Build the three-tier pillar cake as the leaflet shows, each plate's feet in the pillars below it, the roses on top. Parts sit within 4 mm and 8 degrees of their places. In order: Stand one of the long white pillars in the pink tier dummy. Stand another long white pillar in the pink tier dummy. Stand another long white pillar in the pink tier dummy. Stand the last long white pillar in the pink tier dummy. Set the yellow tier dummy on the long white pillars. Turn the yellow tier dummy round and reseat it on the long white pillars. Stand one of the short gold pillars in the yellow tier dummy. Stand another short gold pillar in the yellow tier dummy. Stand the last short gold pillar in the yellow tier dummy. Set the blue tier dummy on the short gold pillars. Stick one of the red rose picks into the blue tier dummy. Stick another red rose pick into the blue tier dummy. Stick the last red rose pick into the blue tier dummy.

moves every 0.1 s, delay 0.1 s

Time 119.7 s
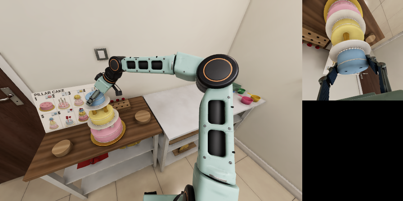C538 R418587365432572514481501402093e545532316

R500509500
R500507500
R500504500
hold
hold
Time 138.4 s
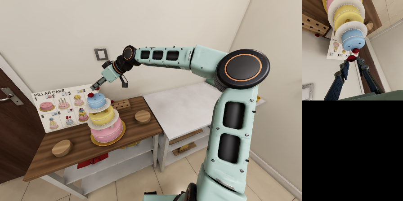C538 R424568370419557516481501402030e553528309

hold
hold
hold
R500499501
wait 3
R501506499501500500500
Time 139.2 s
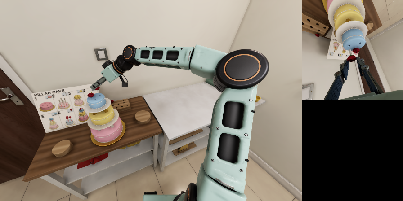C538 R424568370419557516481501402030e553528309

R501513498502500500500
R501518499
R501520500501500500500
R500518500
R500512500
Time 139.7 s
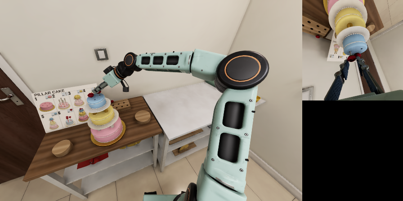C538 R424575370419556517481503402030e555529310

R500505500
hold
hold
hold
R500500500500500500507
hold
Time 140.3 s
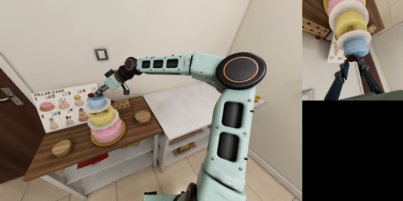C538 R424578370419556517481503402030e555530311

hold
hold
hold
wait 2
R507495499
R515490498
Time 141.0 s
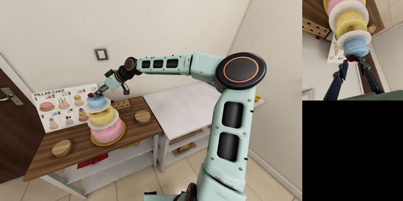C538 R425578370419556517481503402037e555530311

R525487499504498498500
R530488503507495496500
R525496509510492494500
R516505515512490492500
R507512517513489491500
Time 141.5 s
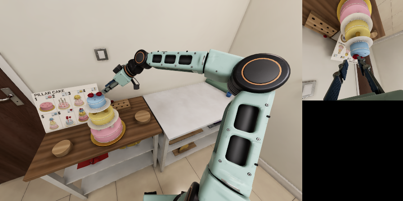C538 R437574372422560517491516402037e563529307

R504514518514490491500
R503515519514490491500
R502515518514490492500
R502517519513490492500
R502516519514490491500
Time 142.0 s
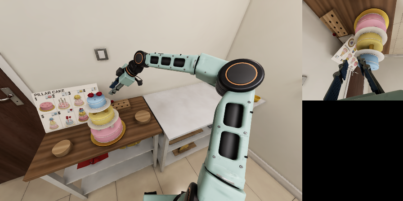C538 R439582382428567519515541410037e560534314

R502516519514491491500
R502515517514491492500
R503516519514490492500
R502515519513490492505
R501516519514490491500e493510511
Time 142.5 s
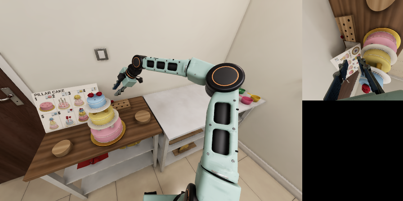C538 R440591392435572524539558429037e555539320

R501515517514491491500
R500515516514491492500
R499515516513490492500
R497515515513490492500
R496515515514490492500
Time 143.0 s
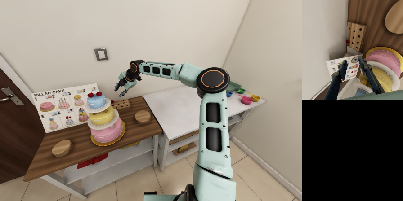C538 R440599402442575531560566455042e551544325

R495515513514490491500
R494516512514491491500
R492516511514490492500
R491515511514490492500
R490515511514490492500
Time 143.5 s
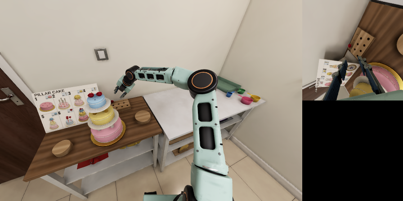C538 R437608409447574540577563486042e545547328

R489515509514490492500
R490515509513491492500
R488515509514490491500
R488515509514490491500
R489515509514490492500
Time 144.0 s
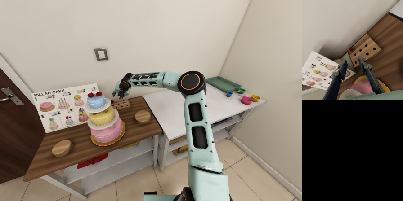C538 R430617414450571550585549517042e538549331

R489515509514490492500e487507504
R488515509513490492500e486507504
R488515509513490492500e484506503
R488515510514490492500e483506503
R487518512514490492500e482510504
